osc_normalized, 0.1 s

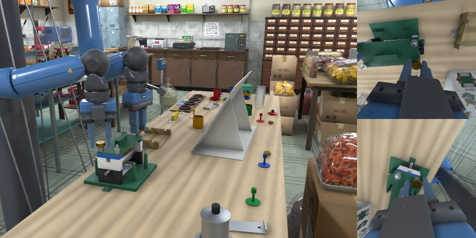R 312 -140 956, 0 0 -100, -87 -49 0, 34. L 367 9 956, 0 0 -100, 29 96 0, 26. Base. Camera 750 -898 1273, -25 93 -28, 96 27 1

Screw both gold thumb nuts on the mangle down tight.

[0.000, 0.000, 0.000, 0.000, 0.000, 0.000, 0.28, 0.000, 0.000, 0.000, 0.000, 0.000, 0.000, 0.28, 0.000, 0.000, 0.000]
